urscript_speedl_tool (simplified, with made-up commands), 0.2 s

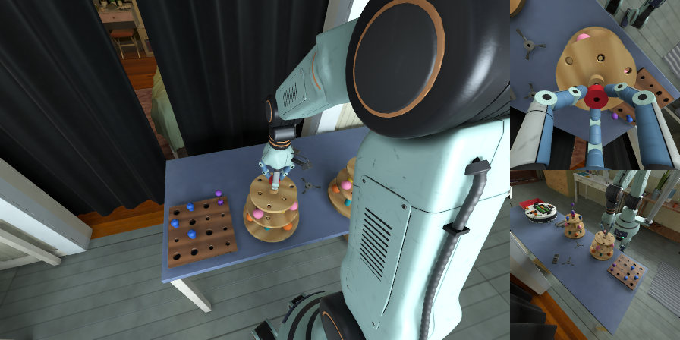R 65 510 423, -1 100 0, -91 -1 -41, 28, tips 0 -21 146, 20 12 146, -19 11 146. Base. Camera 745, 0 74 67, 100 0 0

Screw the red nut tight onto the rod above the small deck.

speedl(in_tool([0.000, -0.001, 0.044, 0.00, 0.00, 0.00]), a=5)
rq_move(231)
set_thumb([0.000, 0.000, 0.000])
set_index([0.000, 0.000, 0.000])
set_middle([0.000, 0.000, 0.000])
set_base([0.000, 0.000, 0.00])
